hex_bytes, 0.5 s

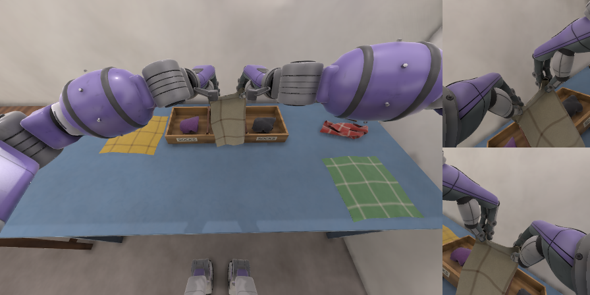R 66 285 419, -24 90 36, -16 -40 90, 0, tips 16 44 122, 22 57 126, 4 54 124, -13 51 122. L -22 285 419, 24 90 37, -17 41 -90, 0, tips 15 -40 125, 24 -51 126, 4 -49 126, -13 -47 122. Base. Head 0 54. Camera 600, 0 81 59, 100 0 0

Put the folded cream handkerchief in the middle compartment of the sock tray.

79BAA88587F88007F1FFF80080080080080080080080080080080080075B562852800800800FFF800800800800800800800800800800800800800800800800800
